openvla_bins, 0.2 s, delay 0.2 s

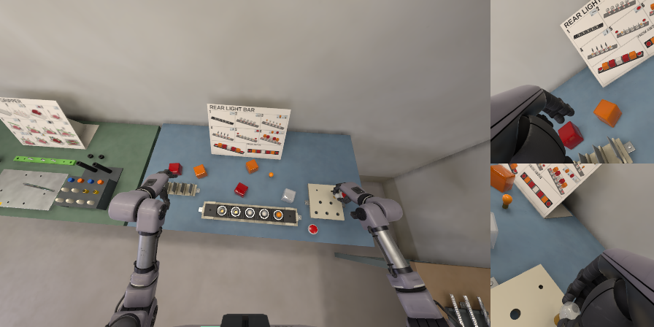R 447 156 790, 0 41 91, -26 -88 40, 16, tips 15 31 124, 22 62 126, 5 62 125, -12 43 55, -28 40 51. L -309 105 677, 0 41 91, 0 91 -41, 96, tips 15 12 123, 26 -105 124, 5 -106 125, -16 -106 122, -40 -102 103. Base. Head 0 66. Camera 892, 0 -41 -91

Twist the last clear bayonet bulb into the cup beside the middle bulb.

128 128 128 128 128 128 3 128 128 128 128 128 128 128 128 128 128 128 128 128 128 128 128 128 128 128 128 128 255 128 128 128 128 128 128 128 128 128 128 128 128 128 128 128 118 171 146 128 128
